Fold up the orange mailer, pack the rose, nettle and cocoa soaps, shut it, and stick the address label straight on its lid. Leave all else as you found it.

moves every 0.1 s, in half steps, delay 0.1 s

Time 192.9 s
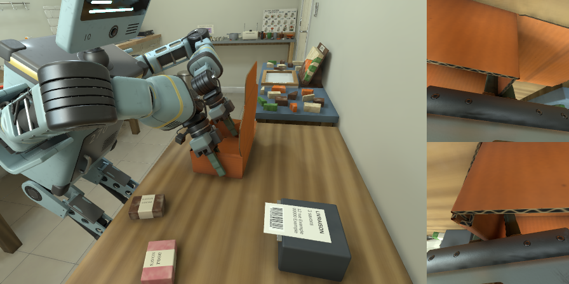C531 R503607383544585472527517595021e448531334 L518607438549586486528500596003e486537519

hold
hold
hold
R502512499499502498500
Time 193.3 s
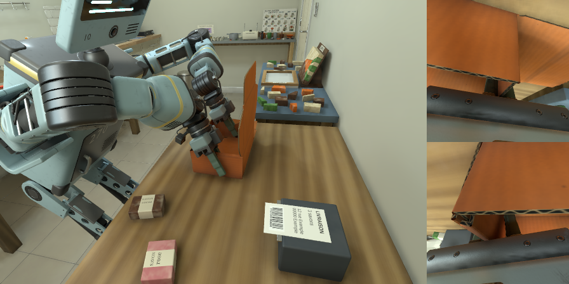C531 R503607383544585472527517595021e448531334 L518608438549586486528500596003e486538519

R501518497499504498500
R501526497
R501534497
R501536497
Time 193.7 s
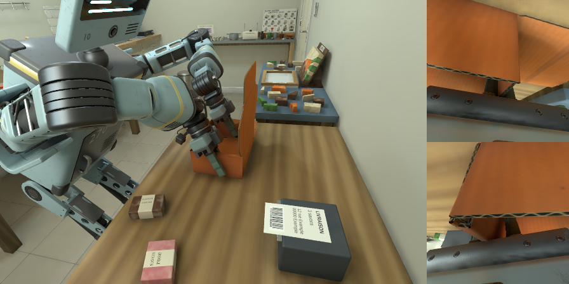C531 R503607382544586472529516594021e448532334 L518608438549586486528500596003e486538519

R501532497496500498500
R501518497
R502504499
R503500498
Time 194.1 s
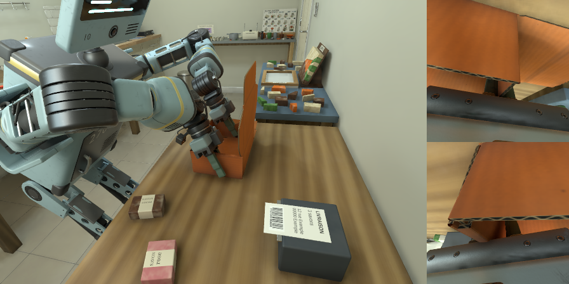C531 R503608382542586472529516594021e448532334 L518608438549586486528500596003e486538519

L503506501
hold
hold
L503506501500500500513
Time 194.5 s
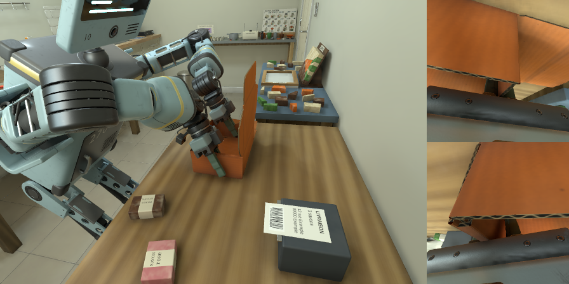C531 R503607382543586472529516594021e448532334 L518608438549586486528500596003e486538519

hold
hold
hold
L499480498
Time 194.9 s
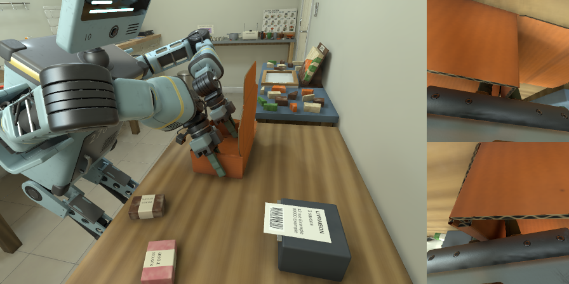C531 R503607382544585472529517594021e448532334 L519609438549586486528500596016e486538519

L499444498
L500416500e480454510
L500408500e481458507
L499420513506500513500e488482515
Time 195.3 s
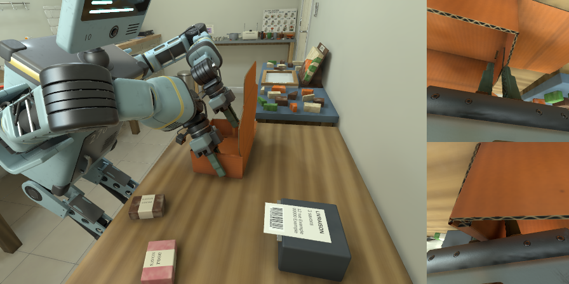C531 R504607382544585472529517594021e448532334 L518595438549586486528500596016e484533520

L493442538512500533500e494502520
L493464540511500536500e495502518
L494486520506500520500
hold
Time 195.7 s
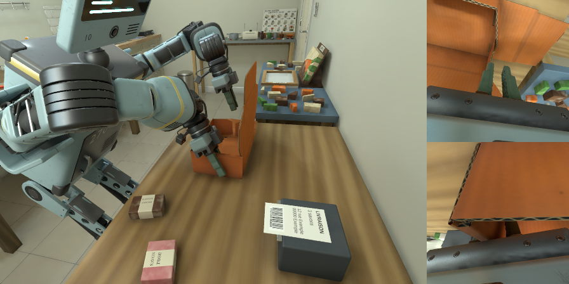C531 R504607382544585472529517594021e448532334 L517584444531595491528500596016e482530523

L502502499
hold
hold
R502504499497500499494 L500502500500500500496
hold
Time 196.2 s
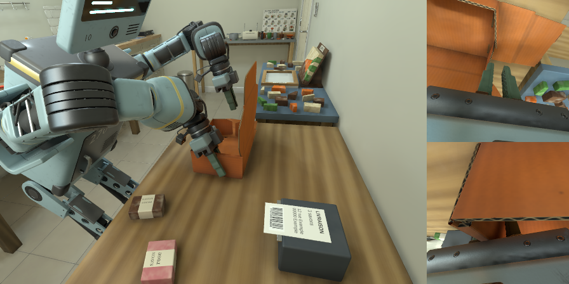C531 R504607382544585472529517594021e448532334 L517584444530595491528500596016e482530523

hold
hold
hold
hold
R500502496 L502504503500500504500
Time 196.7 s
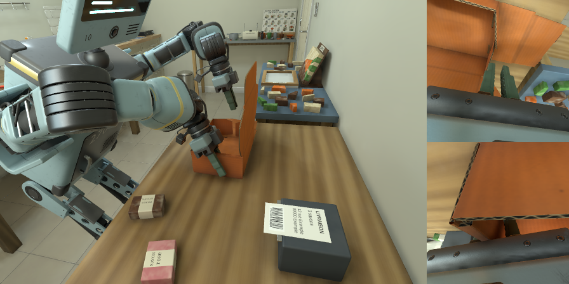C531 R504607383544585473529515595019e448532333 L516584444530595491528500596012e482530523

R499500487 L498520523506494525500
R497500473494498499500 L495540544512490545500
R495502456494496499500e479496471 L504550557510498538500
R493502441496494500500e470510453 L514554562507506522500
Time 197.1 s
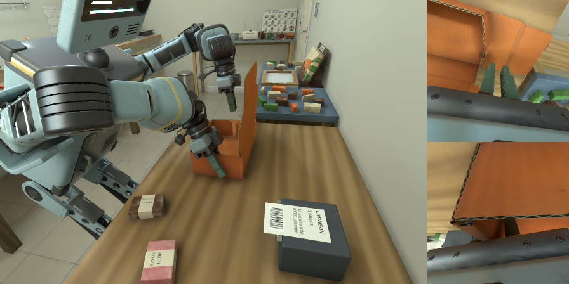C531 R503607380545585473528515595019e446532331 L516588449513599496524500597012e483534523

R491500434496492500500e463522443 L516556561505508511500
R490500437496492500500e462518448 L513558553504508509500
R493500448 L509562537
R496500464494496499500 L506560520
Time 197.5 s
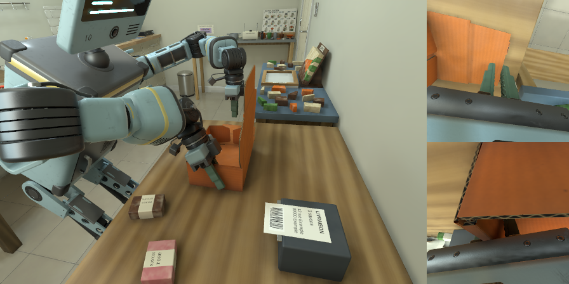C531 R502607367546585476523515596018e438535319 L519601462501600500529500596012e483541530

R500502481 L501538509e500510504
R500504493
hold
R501504497
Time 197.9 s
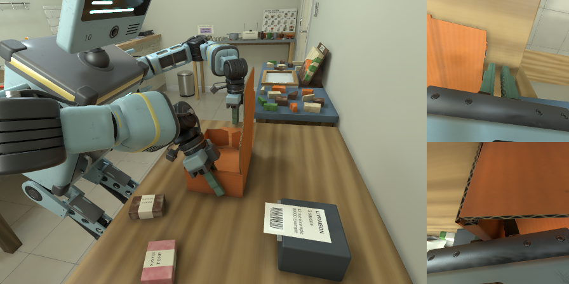C531 R502607363547585476522515596018e435536315 L519609465500600500530500595012e483544532

L502500499
hold
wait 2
L510514494503504501500
L519526488504508500500
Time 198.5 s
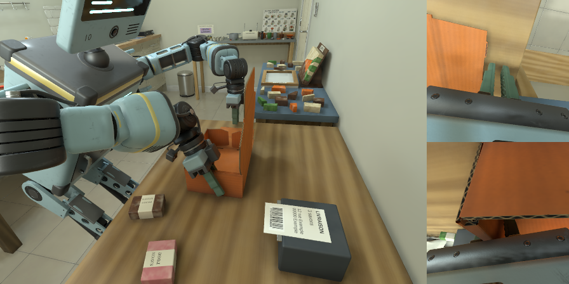C531 R502607363546585476522515597018e435536315 L519609465500600500530500595012e483544532

L514522489
L503510491
L500508488
L499508484
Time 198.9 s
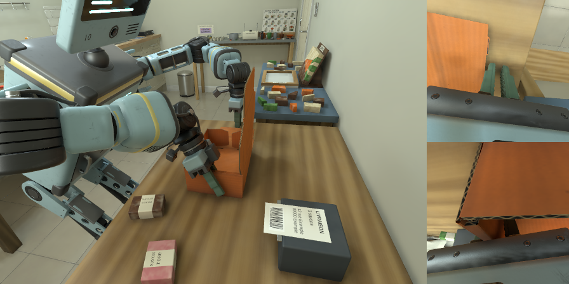C531 R501607363547585476522515596018e435536315 L522612463500600502533498594011e485546528

L499506484
L500504488497500499500
L500500493492500488500
L500496493485500476500
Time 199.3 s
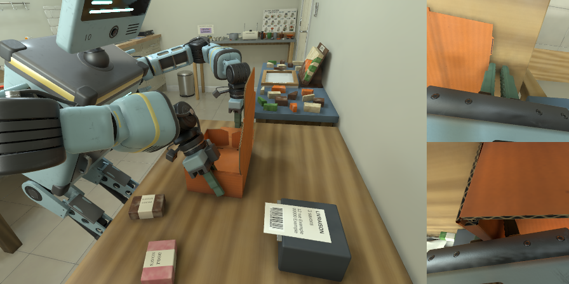C531 R501607363546585476522515596018e435536315 L521612461502600502533498594011e485546528

L497494492481500470500
L497490492478496469500
L495488492474488471500e474498548
L494486490470480476500
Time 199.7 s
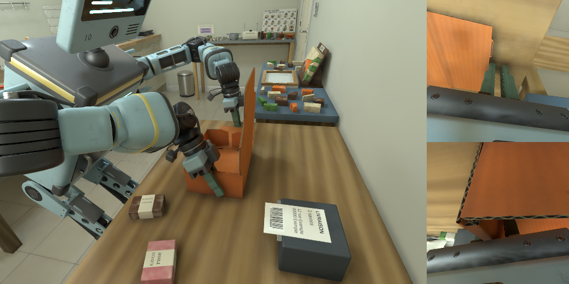C531 R502607362547585477521515597018e435536315 L522611461521597491531502595011e481546536

L492486491465480489500
L492484491460486504500
L493476485451502517500
L493466478446514520500
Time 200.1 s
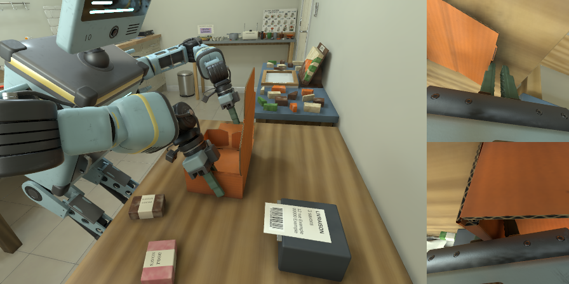C531 R502607362547585477521515597018e434536314 L521608460532591473519522596011e475549546

L492452469446512516500
L491442460451504513500
L487436451460502512500e495500508
L485434443469500508500
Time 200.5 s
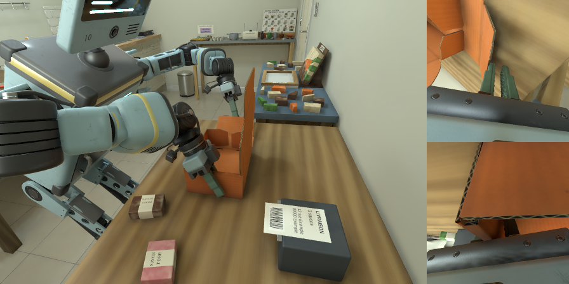C531 R501607362547585477521515597018e434536315 L519598454520577439520558579012e469555554

L482436431480500506500
L478442421
L477454413496500500500
L475468409e537464438
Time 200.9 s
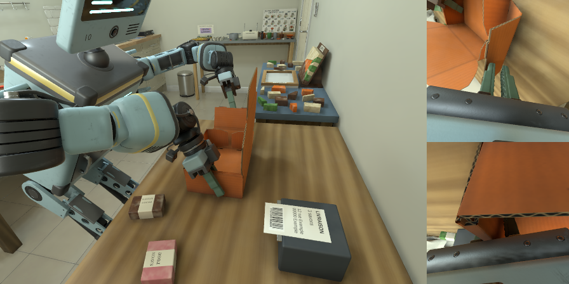C531 R502607362547585476521515597018e435536315 L516585440517567428517570569012e473551549

L476488411e537468431
L477502417e533478433
L486506449e520486456
Le506496484
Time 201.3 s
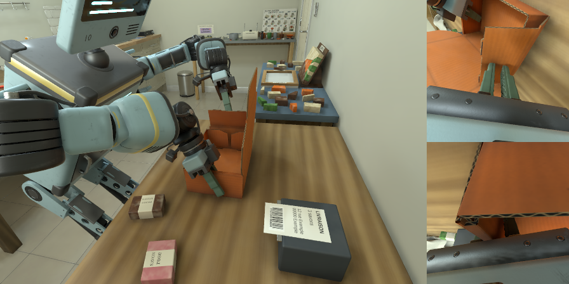C531 R501607362547585476522515597018e435536315 L511581420517566427517571568012e481545535

hold
L501502502
hold
L501506502500500500533
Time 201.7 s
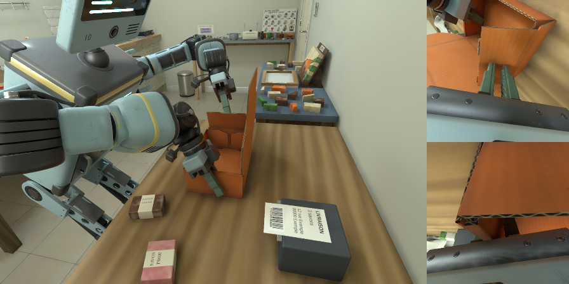C531 R501607362547585476522515597018e435536315 L510581418517566427517571568012e482544533

L503524512
L507544522497498502500
L507548522494498502500
L504540514494500502500
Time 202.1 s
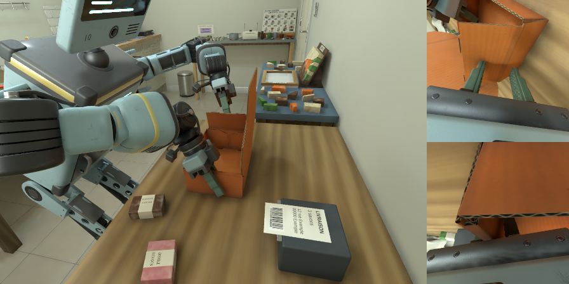C531 R502607363547585476521515597018e435536315 L511587422517565426516572567045e481547536

L501530497502500499500
L497522481512500497500
L502516470525498491500e521462444
L510516467534496486500e522446424
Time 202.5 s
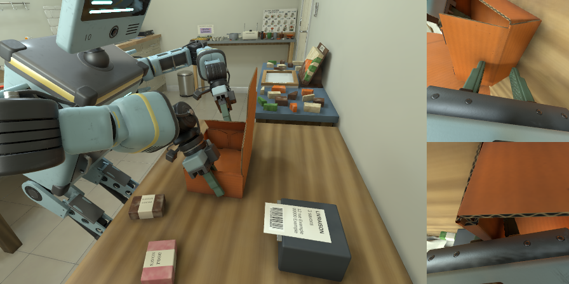C531 R502607363547585476522515597018e435536315 L511593420518568429517569570045e482550535

R501504502 L512512471539494482500e520450420
L510512479540494481500e515454419
L513514487544494479500e508448416
L512524492548496479500
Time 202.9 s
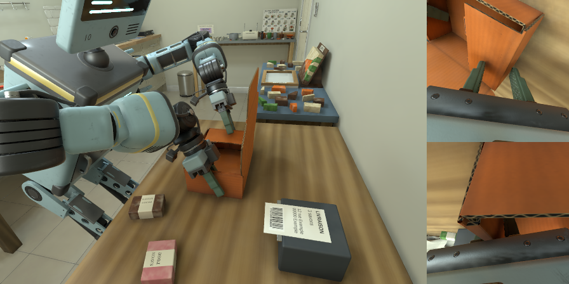C531 R502607362547585476522515596018e435536315 L513595415530582451522545587045e486539520

L512530492549496476500
L512538497549496473500
L513540506554498473500e491474394
L513538516556500476500e486480397
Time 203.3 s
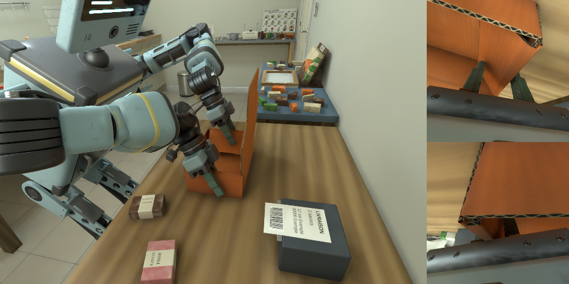C531 R502607362547585476522515596018e435536315 L515602414546587483524506597045e487532500

L508522512538500485500
L503508505
hold
hold
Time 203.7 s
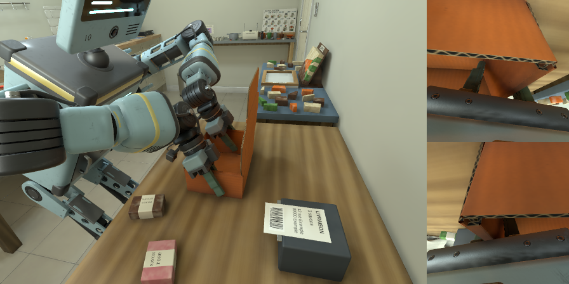C531 R502607363547585476522515596018e435536315 L516605416553585502523482596045e485529486

L506504510500500500468
L511508517500502500500
L510508515
L509512513
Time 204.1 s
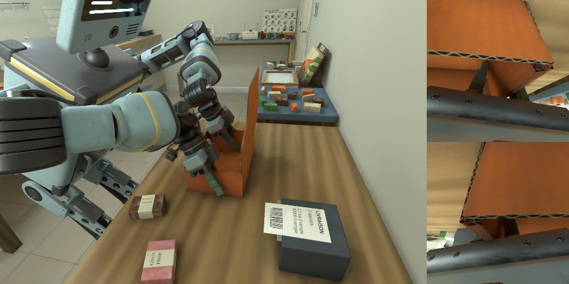C531 R502607363547585476522515596018e435536315 L517605417553585500525484596028e486529487

L503518505
L502520503
hold
L502518503504498500495
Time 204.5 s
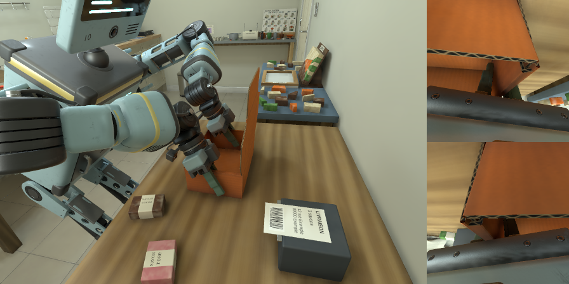C531 R502607363547585476522515596018e435536315 L517605418553585499525485596017e486529489

hold
hold
L502518503
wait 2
L502522503506496498510
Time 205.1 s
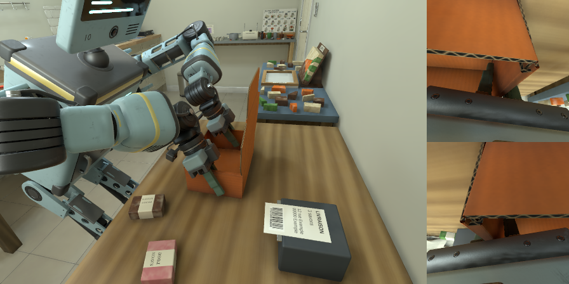C531 R502607363547585476522515596018e435536315 L517605418553585499526485596017e486530490

L502528503506496498505
L504528500
L503528501
L503530501
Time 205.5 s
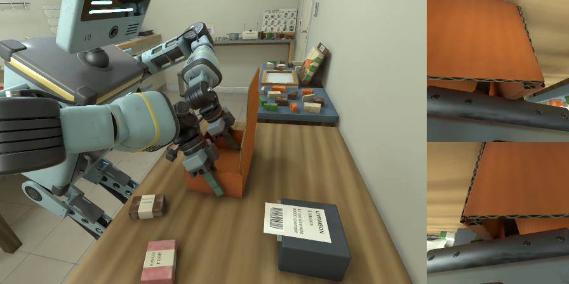C531 R501607363547585476522515596018e435536315 L517608419553585501525483596022e486531488

hold
L504514500
L504500500
L506498498
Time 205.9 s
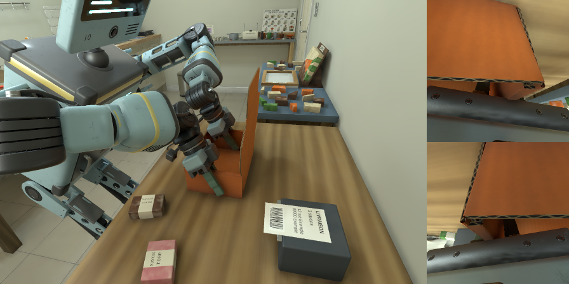C531 R501607363547585476522515596018e435536315 L517608419552586502525483595022e487531489

hold
hold
R501504497496500500522 L502502499499500498518
Le498496497
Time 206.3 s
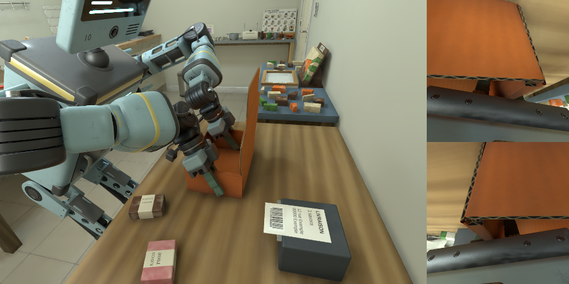C531 R501607363547585476522515596018e435536315 L517608419553585502524483595022e486531488

hold
hold
R503498501 L502496499
R503460501 L502454499
